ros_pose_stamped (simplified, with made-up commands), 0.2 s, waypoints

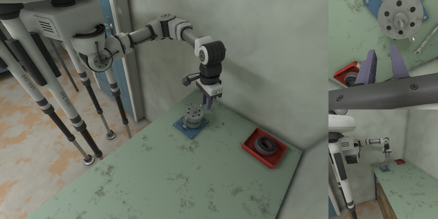R 718 75 171, 13 2 -99, -71 70 -8, 24. Base. Camera 751 -406 624, -29 61 -74, 90 44 1
pose: {position: {x: 0.7175, y: 0.0747, z: 0.1709}, orientation: {x: -0.385, y: 0.920, z: -0.015, w: 0.065}}
gripper: {position: 0.0239}
base: {forward: 0.0000, left: 0.0000, turn_left: 0.000}

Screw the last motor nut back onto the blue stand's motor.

pose: {position: {x: 0.7392, y: 0.0913, z: 0.1609}, orientation: {x: -0.566, y: 0.821, z: -0.030, w: 0.070}}
base: {forward: 0.0001, left: -0.0001, turn_left: 0.000}
